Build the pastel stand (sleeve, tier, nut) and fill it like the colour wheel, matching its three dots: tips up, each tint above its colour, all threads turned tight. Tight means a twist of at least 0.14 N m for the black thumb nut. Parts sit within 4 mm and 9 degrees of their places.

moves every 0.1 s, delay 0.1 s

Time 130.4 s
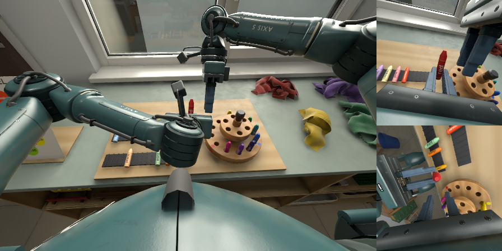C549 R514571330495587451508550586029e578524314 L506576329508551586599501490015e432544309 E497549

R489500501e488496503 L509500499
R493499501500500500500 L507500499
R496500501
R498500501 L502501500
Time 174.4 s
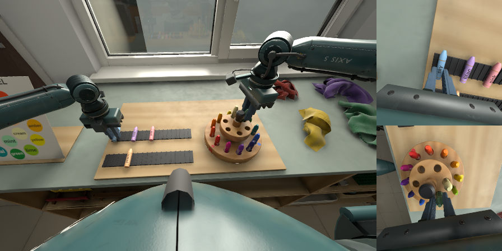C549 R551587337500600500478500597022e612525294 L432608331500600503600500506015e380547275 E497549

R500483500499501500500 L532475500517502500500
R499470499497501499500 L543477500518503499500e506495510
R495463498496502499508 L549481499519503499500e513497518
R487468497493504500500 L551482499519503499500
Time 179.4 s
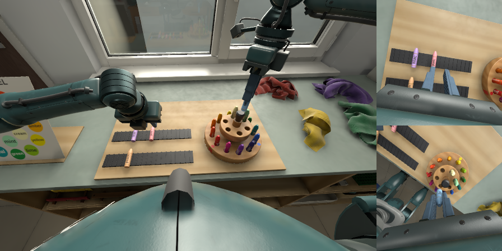C549 R545559329495599491564510576014e611510290 L465592331502594533600498501022e392548288 E497549

R516522498506509496500 L462516504482497500500
R509534500504506498500 L467518503483497501500
R504535500502504499500e503509500 L479521501486498501500
R501526500 L491520500490499501500
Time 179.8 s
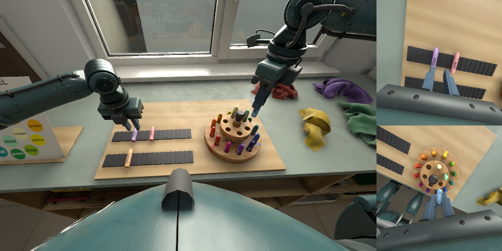C549 R551568328499600499573501568014e615513288 L451598332501600510600499505022e388549284 E497549

R500513500 L497513499495499501500
hold
L500500500500500500500
hold
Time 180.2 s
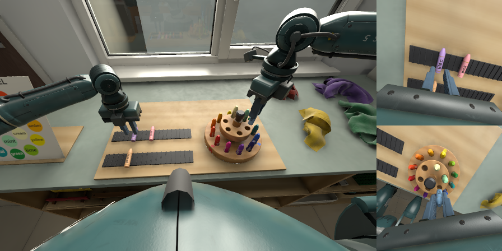C549 R552575328500600500574501567014e615514288 L448604332500600500600500506022e389551285 E497549

R500500500
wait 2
R499508501500499500500 L500508500
R499515501500498500500 L500516500500501500500
R500516501 L500518500e501504500
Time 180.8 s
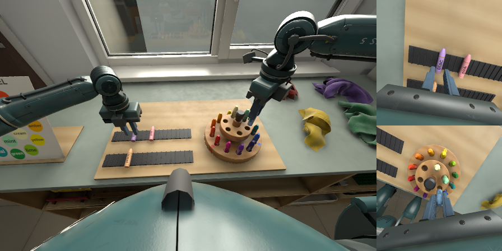C549 R551578328500600499573501568014e615515288 L449607332500600500600500506022e389552285 E497549

R500513500 L500515500e501502500
R500512499 L500508501
R500512500 L500504500500500500489
R500512500
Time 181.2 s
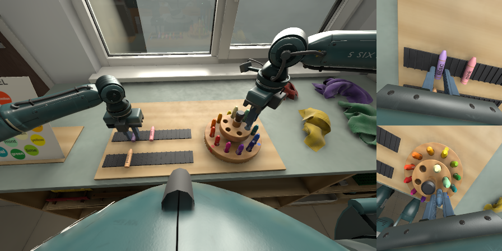C549 R551584328500600499573501568014e615518289 L448612332500600500600500505016e389553285 E497549

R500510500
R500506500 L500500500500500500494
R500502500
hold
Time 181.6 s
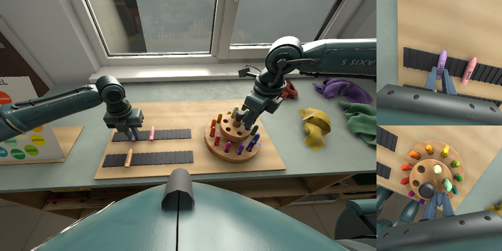C549 R551587328500600500573500568014e615519290 L448612332500600500600500505015e389553285 E497549

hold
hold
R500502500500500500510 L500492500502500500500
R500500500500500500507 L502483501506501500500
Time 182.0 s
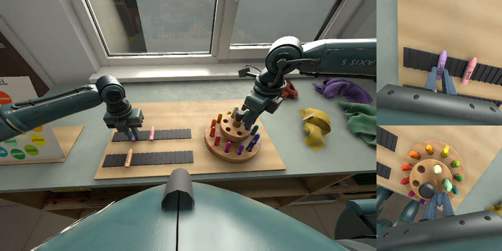C549 R551587328500600500573500568014e615519290 L449611332500600500600500505015e389553285 E497549

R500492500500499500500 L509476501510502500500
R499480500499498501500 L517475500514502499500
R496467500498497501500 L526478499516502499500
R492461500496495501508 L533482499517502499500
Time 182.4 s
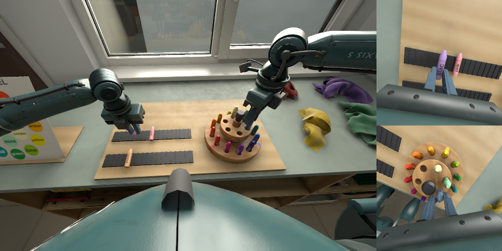C549 R551579328499600498571502570021e615516289 L455600332501598520600498502015e388550284 E497549

R486470501494491503500 L536484499517502500500
R482484501491487505500e485493512 L535484499517502500500
R477495501490486505500 L535484498517503499500e517498516
R473499502490485505500 L535483498517503499500
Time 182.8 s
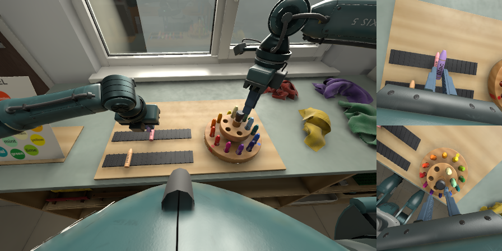C549 R543570329494599486558515580029e608513294 L471593331503590544600498498015e396550291 E497549

R472501502490485505500 L535483498518502499500
R472502502490485505500 L535483498517502499500
R472502502490485505500 L535482497517503499500
R471501502490486505500 L535482497517503500500
